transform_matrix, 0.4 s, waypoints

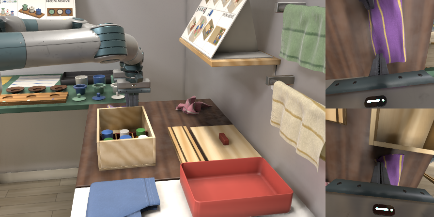R 598 126 16, -2 0 -100, -100 0 2, 2. L 595 289 17, 0 0 -100, -100 1 0, 2. Base. Camera 476 -1122 532, 18 92 -35, 98 -19 0
right matrix: -0.005 -1.000 -0.020 0.598 -1.000 0.005 -0.002 0.126 0.002 0.020 -1.000 0.016; gripper: 0.002
left matrix: -0.007 -1.000 0.002 0.595 -1.000 0.007 0.001 0.289 -0.001 -0.002 -1.000 0.017; gripper: 0.002
base: 0.000 0.000 0.000

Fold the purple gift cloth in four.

right matrix: -0.005 -1.000 0.002 0.582 -1.000 0.005 -0.005 0.126 0.005 -0.002 -1.000 0.043; gripper: 0.000
left matrix: -0.006 -1.000 0.003 0.577 -1.000 0.006 0.001 0.288 -0.001 -0.003 -1.000 0.046; gripper: 0.004
